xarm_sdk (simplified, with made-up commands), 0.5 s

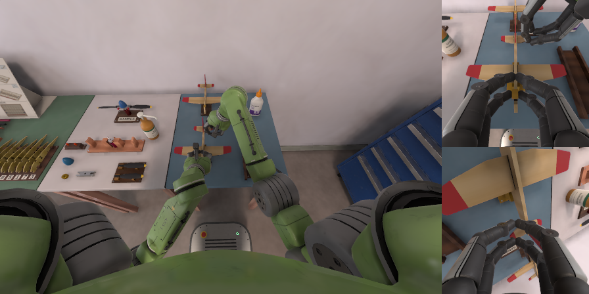R 545 31 150, 24 33 -91, 22 89 39, 0, tips 18 -6 147, 18 7 146, -18 6 147, -18 -6 147. L 406 77 148, 74 1 -67, -2 -100 -3, 0, tips 18 6 146, 18 -7 146, -18 -12 147, -18 11 147. Base. Camera 101 -1 711, 53 -1 -85, -2 -100 0
right.set_servo_cartesian([544.8, 31.5, 149.6, 156.9, 8.1, 162.5])
right.set_gripper_position(0)
right.move_thumb(18.1, -6.1, 146.5)
right.move_index(18.4, 6.6, 146.5)
right.move_middle(-18.4, 6.0, 146.9)
right.move_ring(-18.4, -6.1, 147.0)
left.set_servo_cartesian([406.5, 77.3, 148.1, -177.4, -47.6, -2.9])
left.set_gripper_position(0)
left.move_thumb(18.4, 6.2, 145.5)
left.move_index(18.4, -7.0, 145.7)
left.move_middle(-18.4, -11.7, 147.3)
left.move_ring(-18.4, 11.3, 146.9)
base.move(0.0, 0.0, 0.0)

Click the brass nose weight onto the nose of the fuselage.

right.set_servo_cartesian([537.6, 41.5, 152.3, 150.6, -0.7, 142.7])
right.move_thumb(18.1, -4.1, 144.5)
right.move_index(18.4, 2.3, 144.5)
right.move_middle(-18.4, 1.0, 143.9)
right.move_ring(-18.4, -1.1, 144.0)
left.set_servo_cartesian([406.1, 77.2, 147.8, -177.3, -47.6, -2.9])
left.set_gripper_position(2)
left.move_thumb(18.4, 4.9, 145.0)
left.move_index(18.4, -4.0, 144.1)
left.move_middle(-18.4, -4.0, 144.2)
left.move_ring(-18.4, 3.7, 143.9)
